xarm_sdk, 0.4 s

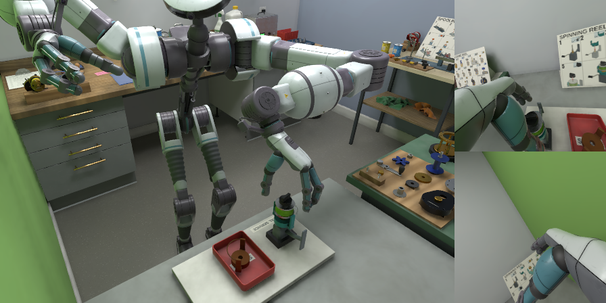R 595 -349 518, 57 73 -38, 82 -54 19, 119, tips 21 -14 152, 30 130 154, 6 130 155. L 724 49 173, 18 -18 -97, -77 -64 -2, 97, tips 21 -1 153, 33 -117 157, 9 -118 154. Base. Camera 1271 -335 735, -78 31 -54, 37 93 0
right.set_servo_cartesian([595.0, -348.5, 517.9, 153.9, -64.7, 80.3])
right.set_gripper_position(850)
right.move_thumb(21.4, -13.6, 151.9)
right.move_index(29.9, 129.6, 153.6)
right.move_middle(5.8, 130.3, 154.5)
left.set_servo_cartesian([724.2, 48.9, 173.3, -178.8, -14.7, -50.3])
left.set_gripper_position(690)
left.move_thumb(21.2, -0.9, 153.5)
left.move_index(33.2, -117.4, 156.6)
left.move_middle(9.1, -118.3, 154.2)
base.move(0.0, 0.0, 0.0)

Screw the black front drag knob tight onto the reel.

right.set_servo_cartesian([595.0, -348.8, 517.7, 153.9, -64.7, 80.3])
right.move_thumb(21.2, -13.5, 151.9)
right.move_index(30.0, 129.5, 153.6)
right.move_middle(5.7, 130.2, 154.5)
left.set_servo_cartesian([724.2, 47.8, 174.1, -179.3, -8.1, -54.0])
left.set_gripper_position(495)
left.move_thumb(21.1, -17.6, 153.3)
left.move_index(33.2, -107.9, 154.6)
left.move_middle(9.0, -101.0, 154.6)
